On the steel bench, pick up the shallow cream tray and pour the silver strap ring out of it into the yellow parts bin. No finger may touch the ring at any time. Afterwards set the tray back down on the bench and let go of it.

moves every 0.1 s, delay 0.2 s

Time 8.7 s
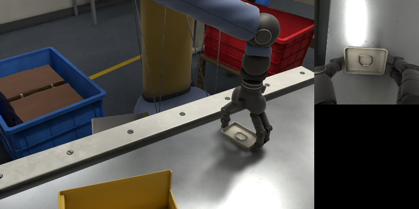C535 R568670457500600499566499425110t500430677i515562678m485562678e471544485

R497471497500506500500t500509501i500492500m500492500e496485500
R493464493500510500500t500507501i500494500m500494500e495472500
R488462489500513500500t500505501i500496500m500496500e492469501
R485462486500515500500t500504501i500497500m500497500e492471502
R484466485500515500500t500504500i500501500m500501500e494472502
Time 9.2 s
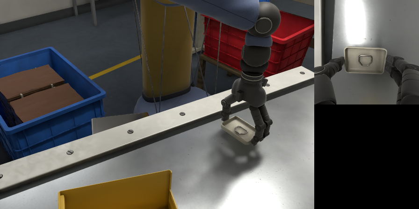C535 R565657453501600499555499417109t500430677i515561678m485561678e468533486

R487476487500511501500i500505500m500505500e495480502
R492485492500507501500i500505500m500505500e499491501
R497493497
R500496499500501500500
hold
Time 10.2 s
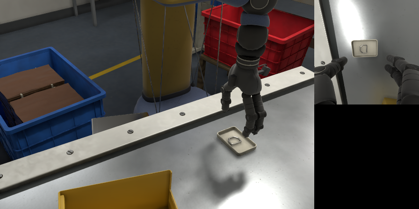C535 R559646447500600499540499408108t500434677i515564678m485564678e465524487

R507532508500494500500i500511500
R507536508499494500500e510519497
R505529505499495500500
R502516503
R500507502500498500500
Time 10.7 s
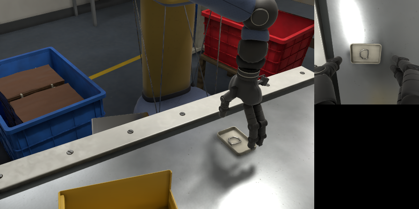C535 R562660450500600499548499412139t500419677i515580678m485580678e469531486

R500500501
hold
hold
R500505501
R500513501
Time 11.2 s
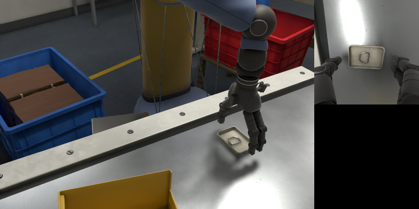C535 R562663450500600499550499413140t500418677i515580678m485581678e470532486

R500518502
R501516501
R501512502
R500506501
hold
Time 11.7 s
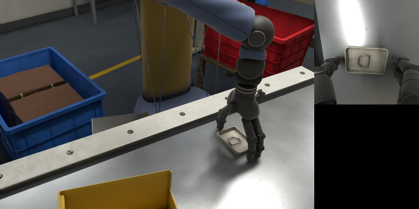C535 R562671450500600500550500413141t500418677i515581678m485581678e471537485

hold
Rt500510500i500492500m500492500
Rt500513500i500488500m500488500
hold
Rt500512501i500487500m500487500
Ri500493500m500494500
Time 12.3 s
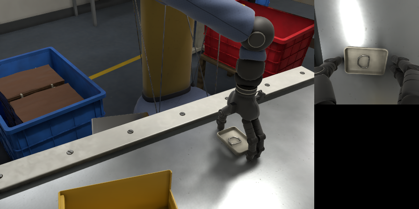C535 R563670450500600500550500413129t500423675i515574678m485574678e471537485

Rt500509501i500493501m500493501
Rt500504501i500497501m500497501
Rt500505502i500491501m500491501
Rt500512502i500485501m500485501
Rt500517502i500482501m500482501
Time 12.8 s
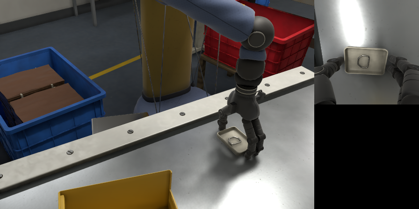C535 R563670450500600499550499413120t500426676i515569677m485569678e471537485

R499502502t500519502i500484501m500484501
R499499502500501500500t500519501i500485500m500486500
R498490501500502500500t500517501i500486500
R496479499500505500500t500514501i500488500m500489500e495489500
R494467496500508500500t500510501i500491501m500492501
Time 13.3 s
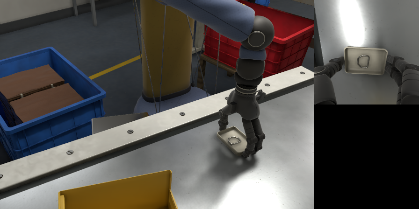C535 R562670450500600499549499413110t500430677i515562678m485562678e470537485

R491461492500511500500t500508501i500493501m500494501
R487461488500514500500t500506500i500495500m500495500
R485464485500515500500t500504500i500495500m500496500
R486472487500514500500t500503500i500496500e493488502
R490481491500510501500i500497500m500498500e497492501
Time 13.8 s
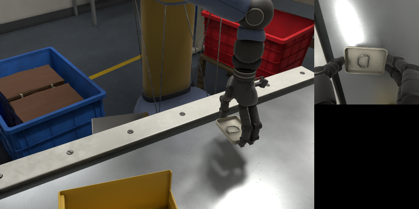C535 R557652445501600499530499404111t500428676i515562678m485562678e463529487

R495488495500505501500t500503501
R498494499500502500500i500498500
Rm500498500
R500499501t500503500
hold
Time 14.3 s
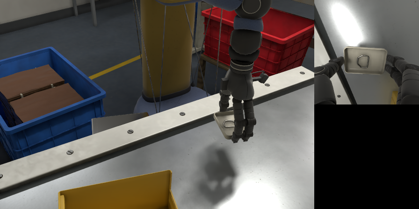C535 R554647442501600499520499402112t500428677i515562678m485562678e461526487

R500498501500501500500
R499496499500503498500
R493492494501506495500
R486486488501508490500
R478481481501510487500t500502501
R472478475501511485500e449506515
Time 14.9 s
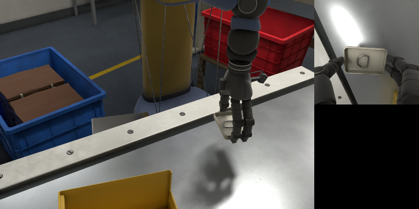C535 R552645440505600500514499401112t500428676i515562678m485562678e453527489

R469477470500511483500m500499500e449505518
R465476466499510482500
R462476464499509483500
R461478463499508484500
R462480463498508484500
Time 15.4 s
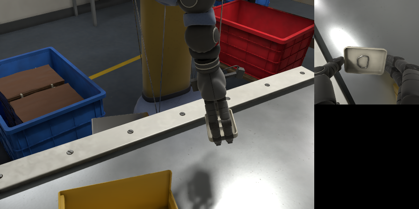C535 R538634425532595498495499400113t500427677i515562678m485562678e427529498

R462481463497508484500e466511518
R461482463496508484500e470510518
R461483462496507484500e476512515
R461485462496507484500e480514512
R461488463495507484500e482517511
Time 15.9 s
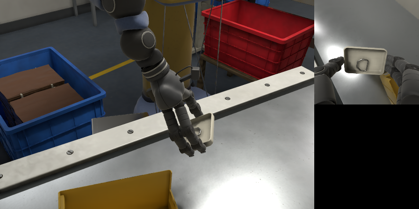C535 R517623402559580488480499402113t500427677i515562678m485562678e410534507

R461487462494507483500e485518511
R461488463494507482500e489521509
R464491465494507482500e493525508
R466493467493507482500e495529506
R469496470492507482500e497533506
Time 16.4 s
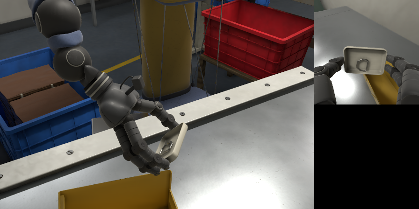C535 R498617381577558475469500405113t500427677i515562678m485562678e403542512

R472497473492507482500e500535506
R478499478492507482500e503538503
R482500482492506482500e507540503
R486501486492506483500
R489502490492505484500
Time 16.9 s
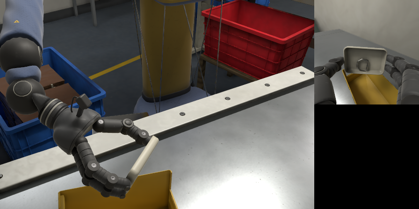C535 R484616366588528461459500409113t500427677i515562678m485562678e402557515

R493503493491505484500
R497503497491505483500
R501503501491505483500
R503503502491504484500
R503503503491503485500
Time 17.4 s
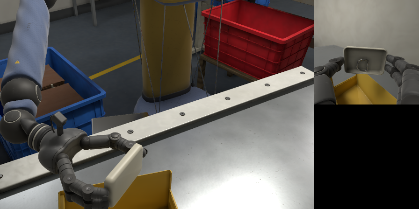C535 R480616362588501453453500412113t500427677i515562678m485562678e406578518

R503502502493502488500
R502501502496502491500
R503499502498501495500
R502499502
R501497501499500499500
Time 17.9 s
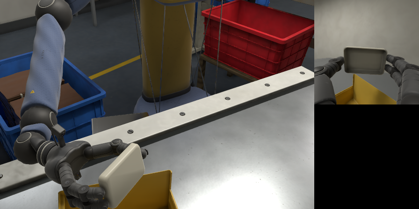C535 R480617362584479450449500414113t500427677i515562678m485562678e414593519

hold
R502498502
hold
hold
hold
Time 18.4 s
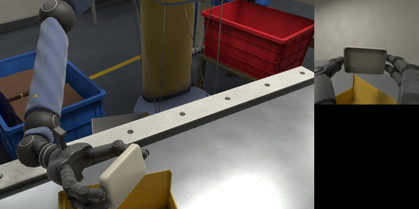C535 R480617362584477450449500414113t500427677i515562678m485562678e415593519

hold
R501497501
hold
R501497502500500501500
R504496506501499502500e499500501
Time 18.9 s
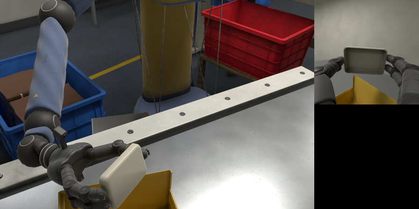C535 R481617362584477450449500414113t500427677i515562678m485562678e415593519

R509495511503497505500e490494503
R516494519505494509500e480484506
R523494526506492512500e476476506
R529495533507491514500e476473505
R533498536507490516500e481473503
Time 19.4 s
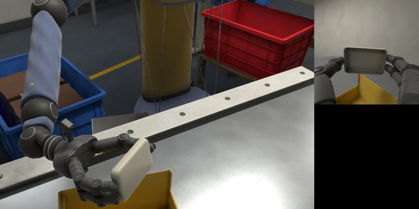C535 R487616369589489455455500411113t500427677i515562678m485562678e405587523

R535500538507489517500
R537502539507489517500
R537504540506489517500
R537506540505489518500
R538508540504489518500
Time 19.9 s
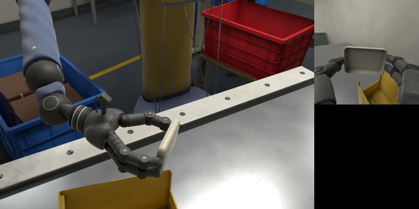C535 R505618388594519471471500404113t500427677i515562678m485562678e396572524

R539509540504489518500
R538510540504489518500e513481483
R538511539503489518500e517484481
R537512537502489518500e521487479
R536513536502489518500e525490478
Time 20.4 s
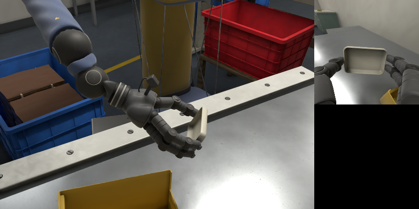C535 R524625409587548489488499401113t500427677i515562678m485562678e398562519

R534513534501489518500e528491477
R534514533501489518500e532492476
R531515531500490517500e533494475
R530516529499490518500e535495477
R527516527498490518500e537493476
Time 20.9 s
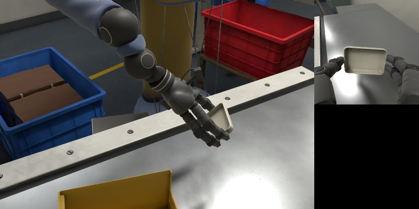C535 R540634427569572504507499400113t500427677i515562678m485562678e411557509

R526516525498490518500
R524517523498490517500e542490476
R523518522497490517500e544491477
R521518520496490517500e545493479
R520519519495490517500e547495480
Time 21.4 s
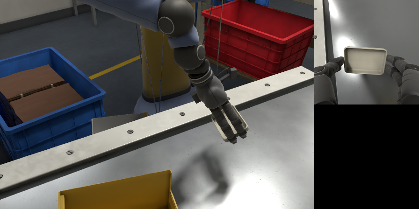C535 R552645440543590510525499403113t500427677i515562678m485562678e430553498

R519521517495490517500e547489482
R516522516494491517500e549484482
R514522514493491516500e549484484
R512523512493491515500e548485487
R509525510494492513500e543494490
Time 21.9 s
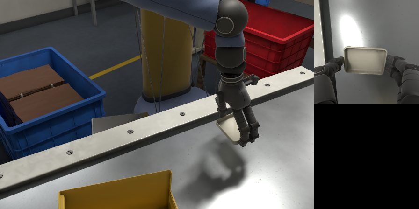C535 R560658448512599504543499410113t500427677i515562678m485562678e453546489

R507525507495494510500e534503494
R504522505e520510497
R502516503
R500511502
R501504501
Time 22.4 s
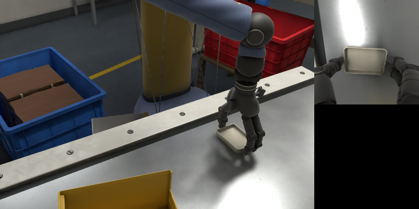C535 R562670451500600499549499413113t500427677i515562678m485562678e467546486

R501502501
R501502501
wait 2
Rt500502500i500499500
Rt500501500i500499500
Rt500499500i500501500m500501500
Rt500498500i500503500m500503500
Rt500496500i500505500m500505500
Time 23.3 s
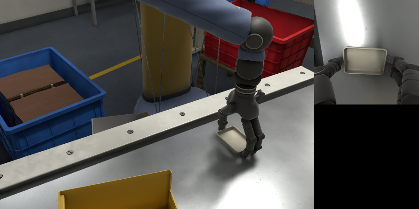C535 R562670450501600499549499413114t500425676i515562678m485562678e467547486

Rt500495500i500508500m500509500
Rt500497500i500510500m500511500
Rt500499500i500510500m500510500
Rt500501500
hold
R500500502t500496500i500508500m500507500
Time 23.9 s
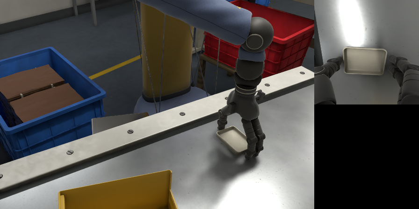C535 R562670450500600499549499413129t500422676i515574678m485574678e467547486

R500495502t500492500i500511500m500511500
R499487502499500500500t500491500i500507500m500508500
R498474504496500498500t500495500i500499500m500501500
R498463507492500496500t500502500m500496500
R496457512488500495500t500505500e466482506
R494458516485500494500m500498500e461480508
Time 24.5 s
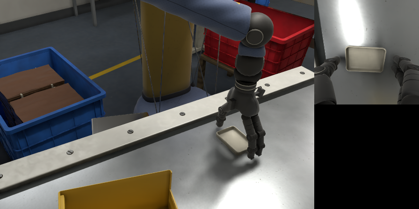C535 R562664451502600496549495413145t500414676i515581678m485582678e461543487

R493459518485500494500
R493465519487500495500
R496471514490500496500
R497485511495500498500
R499493505498500499500
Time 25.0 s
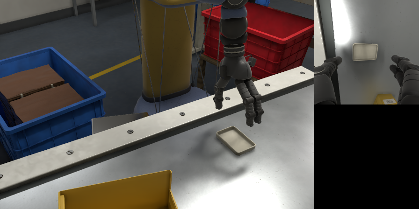C535 R559644459513595471547469418138t500419676i515580678m485579678e444535491

hold
hold
hold
hold
hold
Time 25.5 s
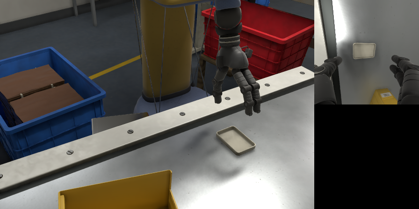C535 R558641460514594468547466419138t500419676i515580678m485579678e442534492

R500499501
hold
hold
hold
hold
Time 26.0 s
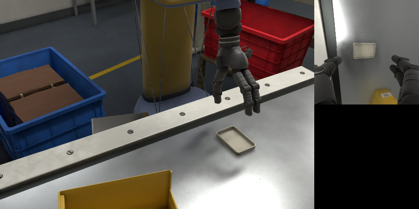C535 R558641460514594468547466419138t500419676i515580678m485579678e442535492

hold
hold
hold
hold
R501498502
hold
hold
R500498501
done
